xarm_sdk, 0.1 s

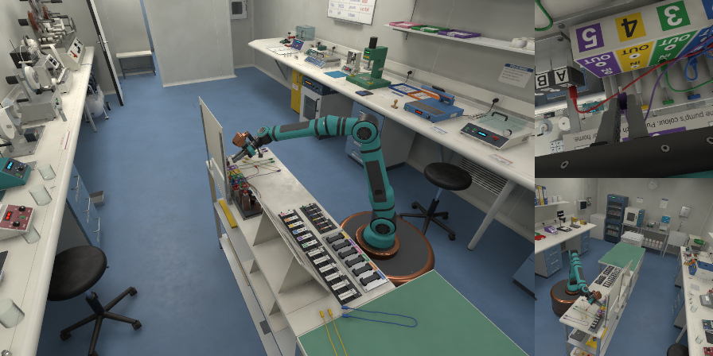R 809 -475 115, 86 8 -50, -8 100 1, 11. Camera 1104 882 981, -28 -76 -59, -94 35 -1
arm.set_servo_cartesian([809.4, -475.3, 114.6, 179.1, 60.2, -176.0])
arm.set_gripper_position(81)

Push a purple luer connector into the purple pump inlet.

arm.set_servo_cartesian([858.2, -489.2, 104.3, 178.7, 74.3, -177.2])
arm.set_gripper_position(1)
